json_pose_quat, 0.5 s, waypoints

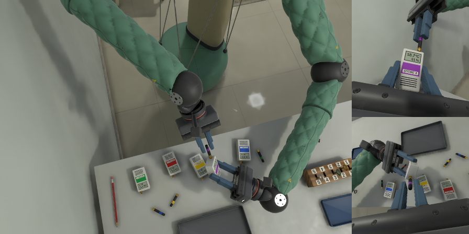R 671 534 212, 20 60 -78, 88 -46 -13, 16. L 696 599 148, 27 -95 19, -83 -32 -46, 44. Camera 845 560 923, -25 -21 -95, -65 76 0
{"right": {"position": [0.671, 0.534, 0.212], "rotation": [0.224, -0.818, -0.469, -0.249], "gripper": 0.016}, "left": {"position": [0.696, 0.599, 0.148], "rotation": [0.304, 0.401, -0.495, 0.708], "gripper": 0.044}}

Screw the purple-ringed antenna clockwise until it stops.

{"right": {"position": [0.671, 0.535, 0.212], "rotation": [0.226, -0.824, -0.459, -0.245], "gripper": 0.000}, "left": {"gripper": 0.034}}
